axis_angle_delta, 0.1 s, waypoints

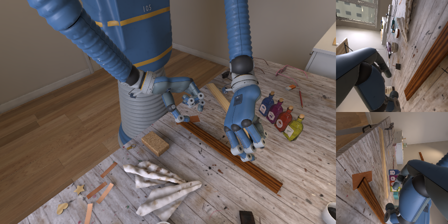R 612 -198 98, 79 0 -62, 11 99 13, 32, tips 28 35 182, 29 115 184, 11 70 120, -18 65 106. L 885 -210 100, 74 -8 -66, 1 99 -11, 32, tips 29 -35 181, 29 -115 183, 10 -70 120, -18 -65 107. Camera 931 -667 623, -53 52 -67, 72 69 -4

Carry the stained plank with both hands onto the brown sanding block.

right position: 0.1 0.4 -2.0; rotation: -0.95 -0.01 0.32 7.6; gripper: 3.2; thumb: 0.1 0.0 0.0; index: 0.0 0.0 0.0; middle: 0.0 0.0 -0.1; ring: 0.0 0.0 0.0
left position: 0.1 -0.2 -2.2; rotation: 0.74 -0.56 -0.37 7.2; gripper: 3.2; thumb: 0.0 0.0 0.0; index: 0.0 -0.1 0.0; middle: 0.0 0.0 0.0; ring: 0.0 0.0 -0.1
